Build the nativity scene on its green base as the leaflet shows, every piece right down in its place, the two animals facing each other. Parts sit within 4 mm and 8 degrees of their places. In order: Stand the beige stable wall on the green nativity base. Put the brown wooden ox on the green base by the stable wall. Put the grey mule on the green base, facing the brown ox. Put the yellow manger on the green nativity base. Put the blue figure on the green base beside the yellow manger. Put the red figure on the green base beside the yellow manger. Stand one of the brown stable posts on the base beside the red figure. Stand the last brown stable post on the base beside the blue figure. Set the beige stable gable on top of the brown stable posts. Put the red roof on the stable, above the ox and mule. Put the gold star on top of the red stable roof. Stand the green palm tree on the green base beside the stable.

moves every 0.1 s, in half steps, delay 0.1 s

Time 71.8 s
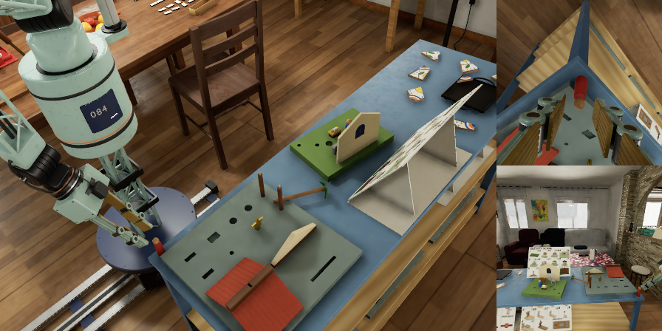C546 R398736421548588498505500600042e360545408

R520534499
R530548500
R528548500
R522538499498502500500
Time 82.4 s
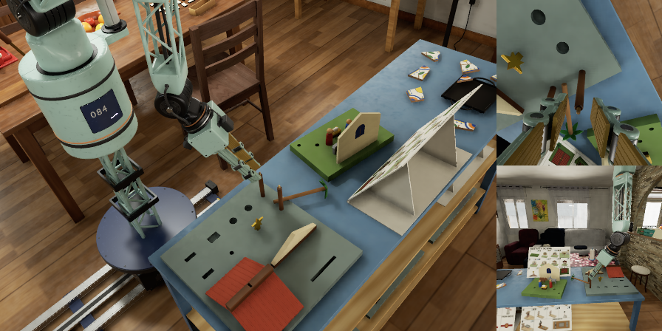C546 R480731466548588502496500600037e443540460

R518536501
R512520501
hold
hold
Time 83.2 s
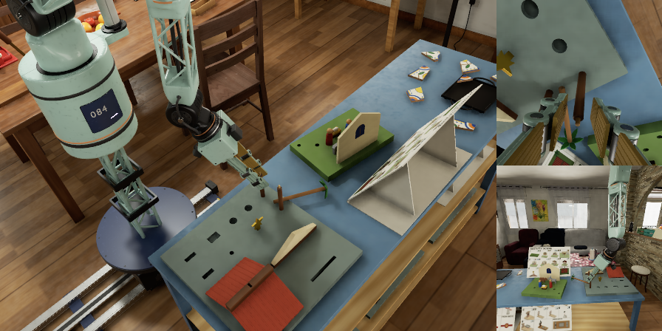C546 R482737466548588502496500600026e447545460

hold
hold
hold
R500498500
R500486500
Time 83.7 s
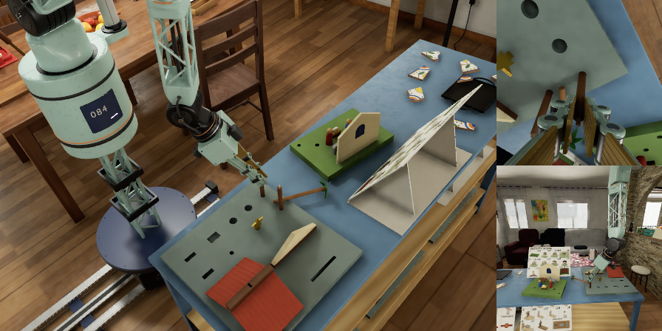C546 R482737466548588502496500600012e447545460

R500474500
R498460500
R500452500
R500456500
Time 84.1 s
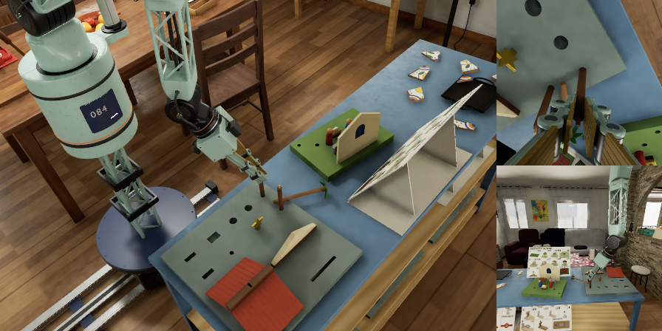C546 R482731466549587501496501600012e443537463

R500466500
hold
R500494500
hold
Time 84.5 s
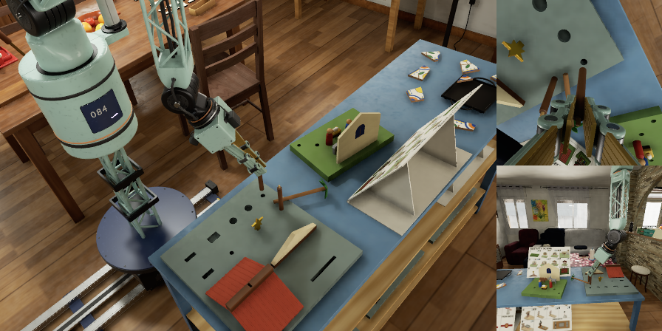C546 R482725466548588502496500600012e441533465

hold
R511490511500502500500
R528480528
R555482557500504502500
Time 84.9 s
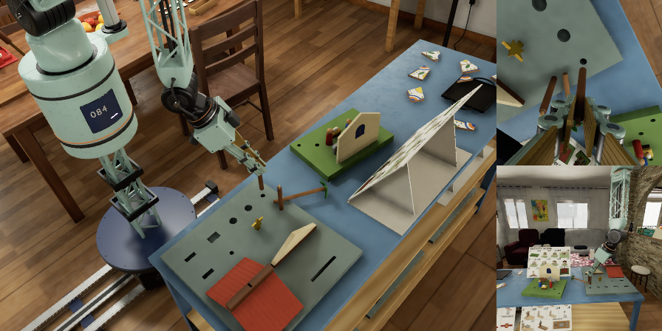C546 R484724467549587502497500600012e442531468

R578490581498508502500
R595498596498510500500
R598498600498510500500
R596498602500512500500
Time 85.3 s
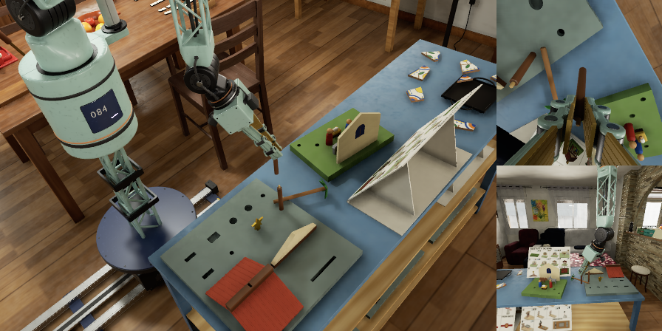C546 R500722484547588499502500600012e455529491

R600500602500512498500
R598500604500510498500
R594502600500508498500
R579512583500508498500
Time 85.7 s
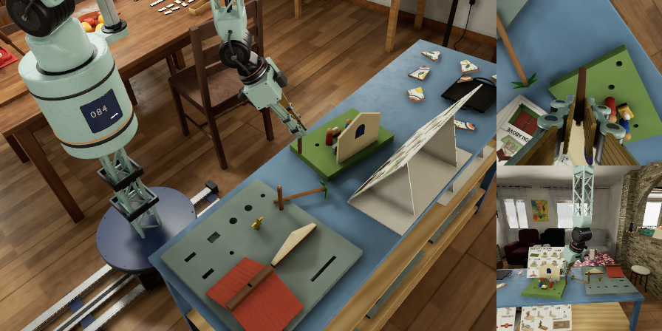C546 R522722507546588495511500599012e465531516

R562524566
R538532536
R515534513
R502524500
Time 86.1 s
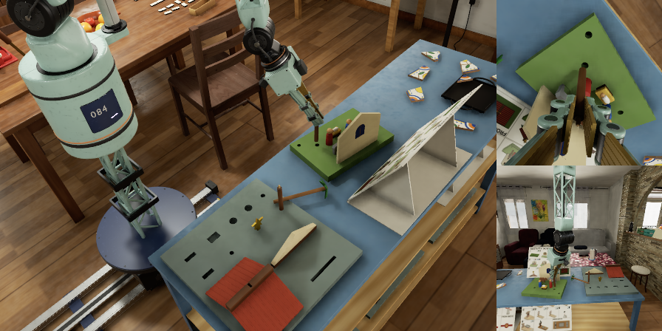C546 R531727516546588493514501599012e471537526

R498510498
hold
hold
R498504500
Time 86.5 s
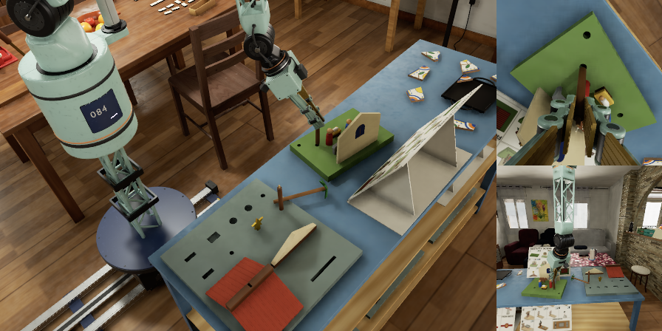C546 R531729516548588494513500599012e471538525

R498508500
R498510500
R500508500
R500508500
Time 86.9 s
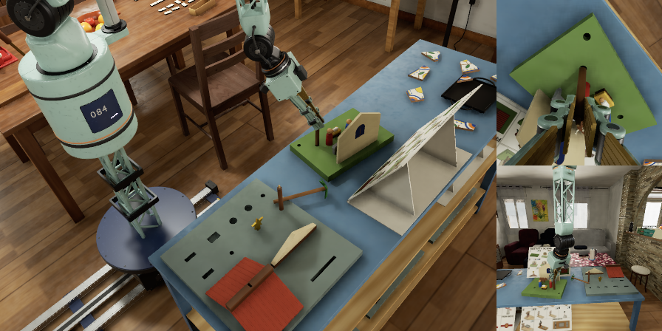C546 R531730516547588494513500599012e472540525

R500508500
hold
hold
hold
